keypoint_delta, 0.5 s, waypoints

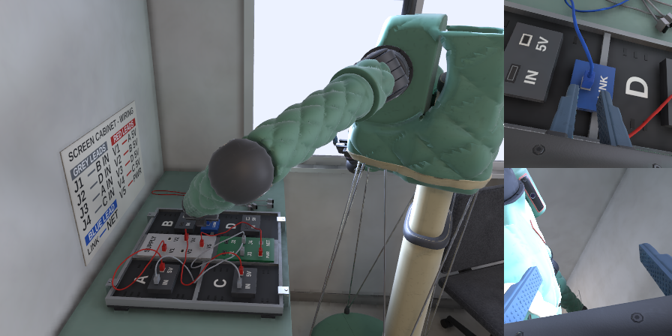R 398 486 1448, -40 -86 -32, -78 14 60, 110. L -158 709 1114, 4 71 70, 100 0 -5, 22. Base. Camera 1664, 0 41 91, 100 -1 0

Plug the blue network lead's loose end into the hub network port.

R500500500501500499501500499 L499426465506495505506504499 B500500500
